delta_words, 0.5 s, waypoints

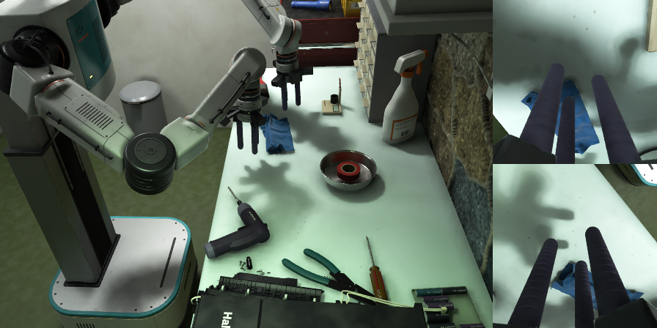R -43 753 1069, -4 100 -6, -100 -3 9, 41. L 86 753 1301, 4 100 5, 100 -4 -9, 40. Camera 808, -4 61 79, 100 7 0

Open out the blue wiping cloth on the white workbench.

R right 88 down 3 away 23 tipaway 1 cw 6 tipright 4 L left 83 down 3 near 17 tipnear 1 cw 6 tipleft 4
